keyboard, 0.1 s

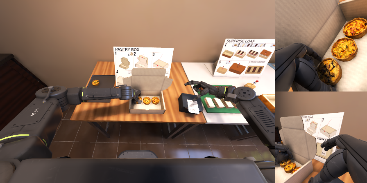R 299 417 315, -78 62 -4, -25 -26 93, 81, tips 13 -11 103, 20 89 104, 5 90 105, -8 34 56, -18 33 50. L -1 558 358, 5 100 -2, -44 0 -90, 46, tips 13 1 105, 13 -79 106, 5 -36 62, -9 -34 54, -18 -33 47. Base. Head 0 53. Camera 587, 0 80 61, 100 0 0

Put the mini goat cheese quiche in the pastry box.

L> a2 r20 s6 x1
